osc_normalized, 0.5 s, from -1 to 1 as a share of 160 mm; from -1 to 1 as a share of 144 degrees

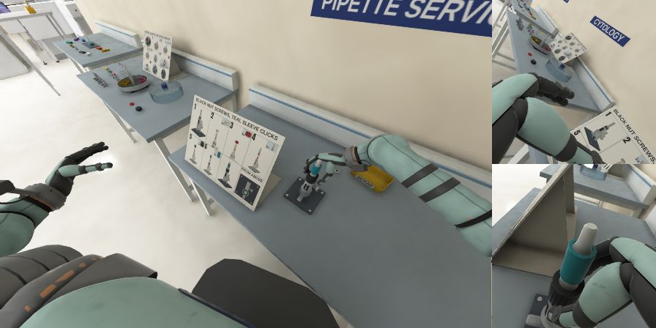R 491 -60 157, -39 27 -88, 60 80 -2, 44, tips 12 11 104, 18 67 105, 3 68 105. L 249 463 330, 86 -50 -9, -49 -87 9, 81, tips 13 10 103, 18 -89 104, 3 -89 105. Base. Camera 112 28 623, 59 24 -77, 34 -94 -3

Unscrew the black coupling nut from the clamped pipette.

[-0.012, 0.000, -0.005, -0.002, -0.001, -0.415, -0.13, 0.000, 0.000, 0.000, -0.003, -0.007, 0.000, 0.000, -0.006, -0.001, -0.002, 0.000, -0.001, 0.000, 0.000, 0.000, -1.00, 0.000, 0.000, 0.000, 0.000, 0.000, 0.000, 0.000, 0.000, 0.000, 0.000, 0.000, 0.000]
